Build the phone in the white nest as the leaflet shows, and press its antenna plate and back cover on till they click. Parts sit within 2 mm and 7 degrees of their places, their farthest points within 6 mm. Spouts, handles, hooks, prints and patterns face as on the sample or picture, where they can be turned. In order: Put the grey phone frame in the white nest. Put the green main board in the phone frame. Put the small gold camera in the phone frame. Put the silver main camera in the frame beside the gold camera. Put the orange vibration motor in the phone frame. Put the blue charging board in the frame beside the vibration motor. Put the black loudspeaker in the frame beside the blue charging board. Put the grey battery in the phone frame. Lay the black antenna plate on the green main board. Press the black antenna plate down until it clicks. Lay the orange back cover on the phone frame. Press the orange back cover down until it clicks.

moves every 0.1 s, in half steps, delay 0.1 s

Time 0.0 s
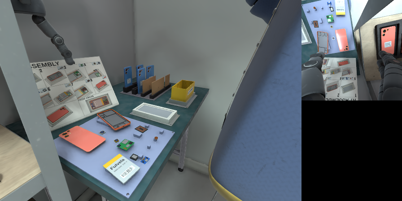C523 R421514355500600500431500427152t500408677i515590678m485590678e513406413

R502498498
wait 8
Rt500501500i500499500m500499500
R504502502t500509500i500491500m500491500
R508510508t500512500i500488500m500488500
R515518515t500511500i500489500m500489500
R521526523t500508499i500490499m500490499
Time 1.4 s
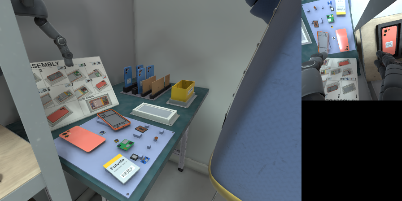C523 R422515356500600500431500427139t500418677i515580679m485580679e513407415

R528534531500502500500t500507499i500489499m500489499
R532540534t500506500i500489500m500489500
R532542538t500506500i500488500m500488500
R534544538500502500500t500507500i500488500m500488500e515520549
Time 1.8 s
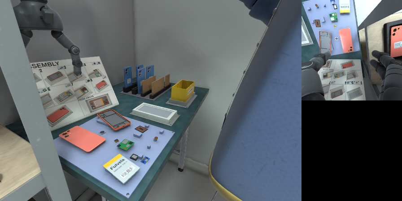C523 R428523363500600500431500428118t500427677i515567678m485567678e515410423

R534546538t500508500i500488500m500488500e517522549
R534544538500502500500t500508500i500488500m500488500e517524549
R532546538500502500500t500509500i500488499m500488499e517528549
R532544538500504500500t500509500i500488494m500488494e517526547
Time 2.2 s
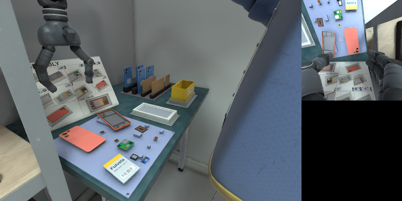C523 R435533372500600500430500429094t500436677i515553678m485553678e519415434

R534546536t500510500i500495499m500495499
R532544538500502500500t500510500i500496496m500496496
R532546538500502500500t500510499i500499498m500499498
R532544538t500503499i500498499m500498499
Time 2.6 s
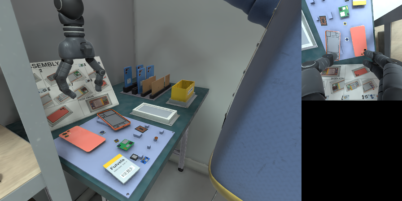C523 R441544381500600500428499430073t500448677i515543674m485543674e522420443

R532546536500502500500t500509499i500493498m500493498e518526539
R532546538500504500500t500505496i500500499m500500499
R532544538t500510499i500495499m500495499
R532544538500502500500t500500496i500504500m500504500
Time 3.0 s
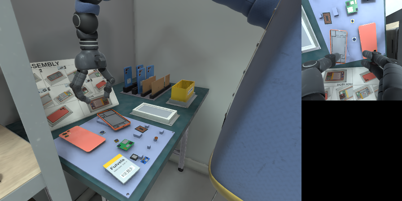C523 R448554389499600499427499432061t500456674i515540672m485540672e527425452

R534546536500502500500
R532546536e520528535
R528546531500502500500e516526529
R519544523
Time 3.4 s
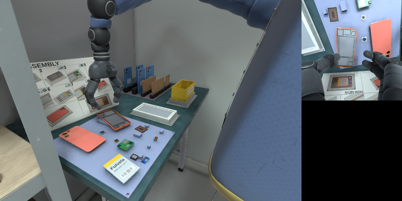C523 R455564398499600499426499433064t500456671i515542672m485542672e531431460

R511536511
R504530504
R502520498
R502512498
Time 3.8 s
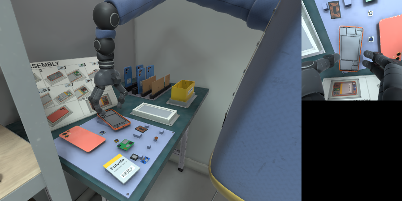C523 R457572401499600499426499433064t500456671i515543672m485543672e532437464

R500504498
hold
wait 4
R500496494
hold
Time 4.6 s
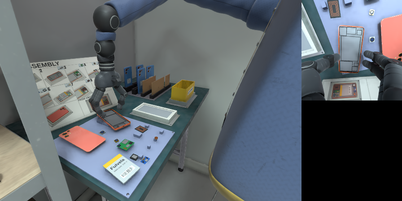C523 R457573401499600499426499433064t500456671i515543672m485543672e532438464

hold
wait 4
R504508500
R506520502
R504530502502502500500
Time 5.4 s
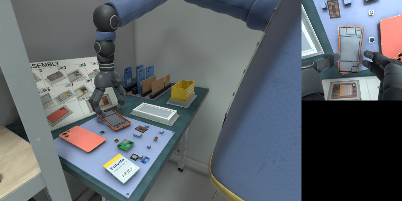C523 R457573400499600499426499433065t500456671i515543672m485543672e531438464

R504532502e492520502
R502526500e494516502
R500516498500500502500e496510500
R500506496e498508502
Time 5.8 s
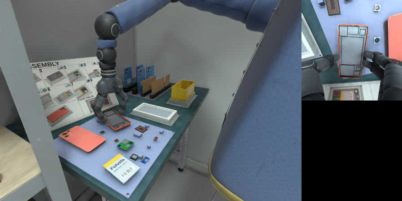C523 R458580402499600500425499434065t500456671i515543672m485543672e530442465

Re500510504
hold
hold
Rt500503497i500496494m500496494
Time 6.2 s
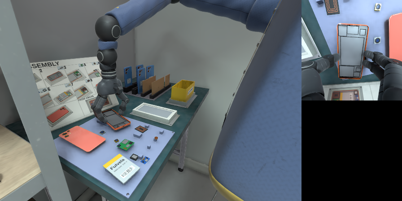C523 R458581401499600500425499434065t500456671i515543672m485543672e530443465

Rt500505496i500499500m500499500
Rt500507498i500496500m500496500
Rt500511497i500493500m500493500
Rt500512497i500488497m500488497
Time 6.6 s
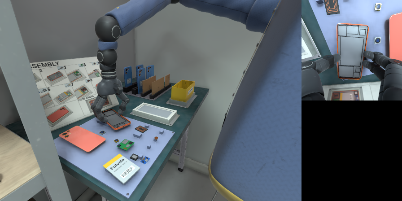C523 R458581401499600500425499434061t500458668i515542671m485542671e530443465

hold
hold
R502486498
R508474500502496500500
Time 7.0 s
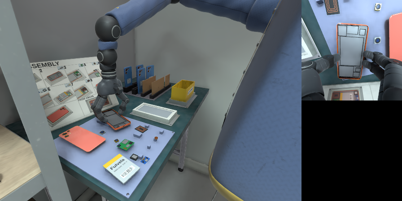C523 R458581401499600500425499434061t500457669i515541671m485541671e530443465

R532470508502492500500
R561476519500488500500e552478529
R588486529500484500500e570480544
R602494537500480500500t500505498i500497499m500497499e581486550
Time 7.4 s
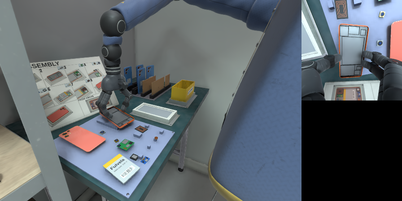C523 R465576404499600500429499430046t500466667i515534669m485534669e536438468

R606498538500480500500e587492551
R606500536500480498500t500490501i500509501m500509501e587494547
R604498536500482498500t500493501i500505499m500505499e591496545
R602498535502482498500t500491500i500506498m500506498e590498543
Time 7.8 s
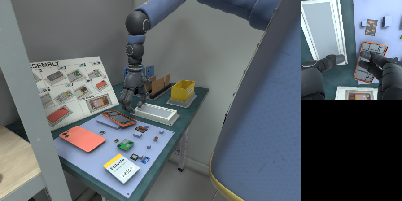C523 R487576412498600500440498420041t500469665i515532668m485532668e554435478

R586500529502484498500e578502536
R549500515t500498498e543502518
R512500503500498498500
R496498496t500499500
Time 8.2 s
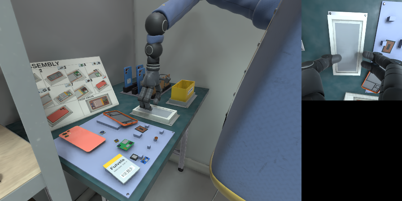C523 R504576418498600500448499414055t500461665i515538666m485538666e569435485

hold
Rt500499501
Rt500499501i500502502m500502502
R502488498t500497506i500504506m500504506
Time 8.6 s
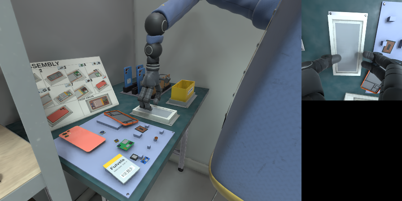C523 R504576418499600500448499414056t500460665i515538666m485538666e569435485

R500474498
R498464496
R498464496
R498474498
